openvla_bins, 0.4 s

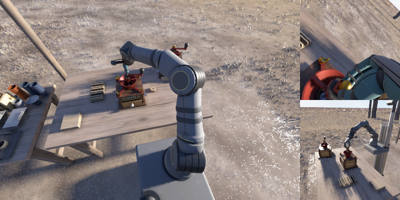R -148 -177 722, -9 66 74, -20 -74 64, 13, tips 12 24 105, 17 51 106, 4 49 106. Base. Head -11 54. Camera 1525, 0 -58 -81

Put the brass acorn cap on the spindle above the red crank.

128 121 118 128 128 128 102 128 122 128 128 136 128 128 138 128 128 128 128 128 128
